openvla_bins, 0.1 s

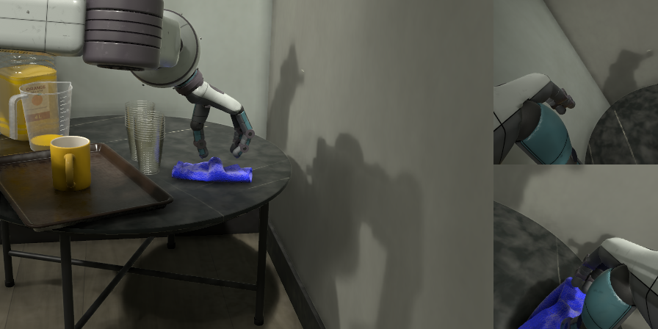R -62 -36 1657, -1 94 35, 96 -9 27, 53, tips 21 21 153, 30 95 155, 6 95 155. L -429 -480 1718, 7 90 43, -72 34 -61, 119, tips 21 14 152, 30 -130 154, 6 -130 154. Camera 1001, 4 -94 -34

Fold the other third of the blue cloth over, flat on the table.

128 135 131 128 131 128 114 128 128 128 128 128 128 128 128 128 128 128 128 128 128 128 255 128 128 128 128 128 128 128 128 128
